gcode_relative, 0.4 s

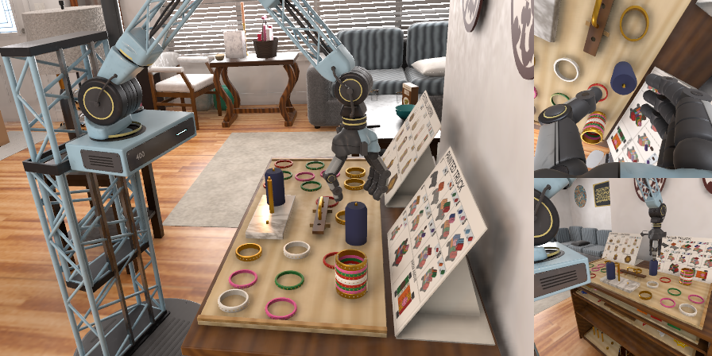R 739 93 165, 1 0 -100, 80 60 1, 71, tips 0 -48 176, 30 45 178, 0 46 178, -30 46 178. Base. Camera 1045 -1046 723, -41 82 -40, 91 41 -7

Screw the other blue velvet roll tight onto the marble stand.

G91 G1 X0.5 Y3.2 Z-33.4 A0.0 B0.0 C0.0 S63.4
M100 (thumb) 0.0 5.2 -0.1
M100 (index) 0.0 -4.6 -0.2
M100 (middle) 0.0 -4.6 0.0
M100 (ring) 0.0 -4.9 0.5
